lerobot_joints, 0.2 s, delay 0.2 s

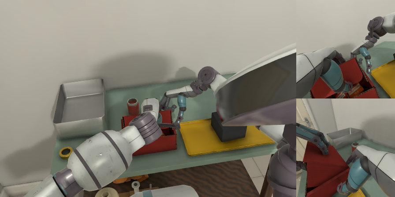R joints 79 15 -41 60 84 -72 -10, 842 45 75, -44 44 -79, 71 70 -1, 53, tips 22 7 153, 21 108 154, 9 54 93. L joints 72 47 -60 119 8 -62 73, 762 109 145, 43 -17 -88, -90 1 -44, 62, tips 21 -18 153, 30 -99 155, 6 -101 154. Torso joints 445. Base. Camera -79 212 883, 80 -7 -60, -14 -99 -7
{"right_j1.pos": 79.3, "right_j2.pos": 14.7, "right_j3.pos": -41.0, "right_j4.pos": 59.8, "right_j5.pos": 84.4, "right_j6.pos": -72.1, "right_j7.pos": -10.4, "right_grip.pos": 45, "right_thumb_x.pos": 21.7, "right_thumb_y.pos": 7.4, "right_thumb_z.pos": 153.4, "right_index_x.pos": 21.4, "right_index_y.pos": 107.9, "right_index_z.pos": 154.4, "right_middle_x.pos": 8.5, "right_middle_y.pos": 53.9, "right_middle_z.pos": 92.6, "left_j1.pos": 72.2, "left_j2.pos": 47.3, "left_j3.pos": -60.2, "left_j4.pos": 119.3, "left_j5.pos": 8.4, "left_j6.pos": -62.0, "left_j7.pos": 72.7, "left_grip.pos": 52, "left_thumb_x.pos": 21.2, "left_thumb_y.pos": -17.5, "left_thumb_z.pos": 153.3, "left_index_x.pos": 30.3, "left_index_y.pos": -98.7, "left_index_z.pos": 154.6, "left_middle_x.pos": 6.2, "left_middle_y.pos": -101.0, "left_middle_z.pos": 154.0, "t1.pos": 444.9, "forward.pos": 0.0, "left.pos": 0.0, "turn_left.pos": 0.0}

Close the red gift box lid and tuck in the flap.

{"right_j1.pos": 79.4, "right_j2.pos": 14.7, "right_j3.pos": -41.0, "right_j4.pos": 59.7, "right_j5.pos": 84.4, "right_j6.pos": -72.1, "right_j7.pos": -10.4, "right_grip.pos": 45, "right_thumb_x.pos": 21.6, "right_thumb_y.pos": 6.9, "right_thumb_z.pos": 153.4, "right_index_x.pos": 21.4, "right_index_y.pos": 108.1, "right_index_z.pos": 154.4, "right_middle_x.pos": 8.5, "right_middle_y.pos": 54.0, "right_middle_z.pos": 92.7, "left_j1.pos": 70.8, "left_j2.pos": 47.7, "left_j3.pos": -60.9, "left_j4.pos": 119.8, "left_j5.pos": 7.5, "left_j6.pos": -61.9, "left_j7.pos": 73.6, "left_grip.pos": 38, "left_thumb_x.pos": 21.3, "left_thumb_y.pos": -21.6, "left_thumb_z.pos": 153.3, "left_index_x.pos": 30.0, "left_index_y.pos": -95.7, "left_index_z.pos": 154.0, "left_middle_x.pos": 6.1, "left_middle_y.pos": -99.5, "left_middle_z.pos": 154.0, "t1.pos": 444.2, "forward.pos": 0.0, "left.pos": 0.0, "turn_left.pos": 0.0}
